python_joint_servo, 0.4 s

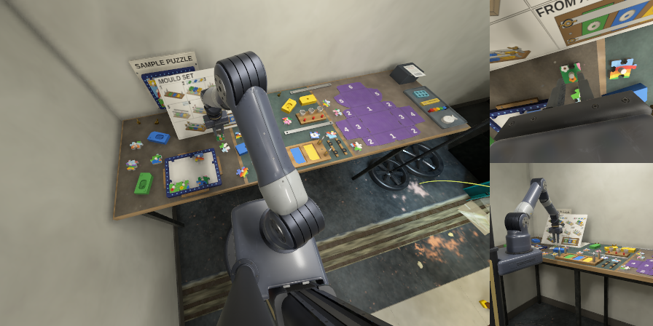R joints -21 57 69 -1 53 11, 578 198 50, -1 -1 -100, 18 -98 1, 26. Torso joints 524. Base. Camera 25 145 732, 46 -7 -89, -15 -99 0
arm.servo_j([-0.375, 0.994, 1.210, -0.013, 0.932, 0.199])
arm.gripper.move(0.026)
torso.move(0.524)
base.move(0.000, 0.000, 0.000)

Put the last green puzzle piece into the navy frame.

arm.servo_j([-0.375, 1.038, 1.207, -0.013, 0.892, 0.200])
